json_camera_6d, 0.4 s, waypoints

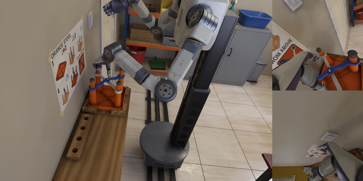R -126 -493 1072, -1 51 -86, -94 28 18, 96, tips 15 -12 123, 21 106 124, 4 106 125, -13 107 122, -28 104 102. L -189 -103 1092, -8 76 65, 70 50 -50, 89, tips 15 6 125, 26 -99 126, 5 -98 126, -10 -41 62, -22 -40 56. Base. Camera 839, 10 -78 -62
{"right": {"position": [-0.126, -0.493, 1.072], "rotation": [-0.337, -0.814, -0.473, -0.941, 0.283, 0.182], "gripper": 0.096, "thumb": [0.015, -0.012, 0.123], "index": [0.021, 0.106, 0.124], "middle": [0.004, 0.106, 0.125], "ring": [-0.013, 0.107, 0.122], "little": [-0.028, 0.104, 0.102]}, "left": {"position": [-0.189, -0.103, 1.092], "rotation": [0.708, -0.413, 0.573, 0.702, 0.503, -0.505], "gripper": 0.089, "thumb": [0.015, 0.006, 0.125], "index": [0.026, -0.099, 0.126], "middle": [0.005, -0.098, 0.126], "ring": [-0.010, -0.041, 0.062], "little": [-0.022, -0.040, 0.056]}, "base": [0.000, 0.000, 0.000]}

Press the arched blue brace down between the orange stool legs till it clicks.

{"right": {"position": [-0.126, -0.493, 1.072], "rotation": [-0.337, -0.814, -0.474, -0.941, 0.283, 0.183], "gripper": 0.096, "thumb": [0.015, -0.012, 0.123], "index": [0.021, 0.106, 0.124], "middle": [0.004, 0.106, 0.125], "ring": [-0.013, 0.107, 0.122], "little": [-0.028, 0.104, 0.102]}, "left": {"position": [-0.170, -0.119, 1.036], "rotation": [0.619, -0.494, 0.610, 0.768, 0.541, -0.342], "gripper": 0.096, "thumb": [0.015, 0.012, 0.123], "index": [0.024, -0.106, 0.125], "middle": [0.006, -0.107, 0.125], "ring": [-0.010, -0.041, 0.065], "little": [-0.022, -0.040, 0.058]}, "base": [0.000, 0.000, 0.000]}
